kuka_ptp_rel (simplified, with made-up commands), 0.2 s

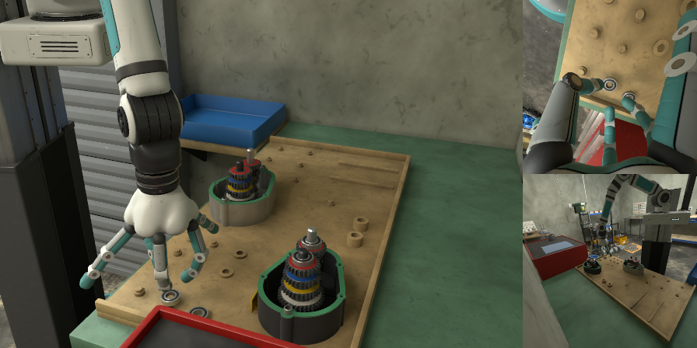R joints 56 53 103 1 23 -10, 344 -415 74, 0 0 -100, 69 -72 0, 41, tips 0 -29 146, 112 -37 129, 17 23 147, -17 23 146, -113 -37 129. Torso joints 837. Base. Camera 527 -1002 527, -6 90 -43, 100 6 0

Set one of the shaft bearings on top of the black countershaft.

PTP_REL {A1 -0.03, A2 1.83, A3 -0.86, A4 0.02, A5 -0.98, A6 0.00}
GRIP(41.2)
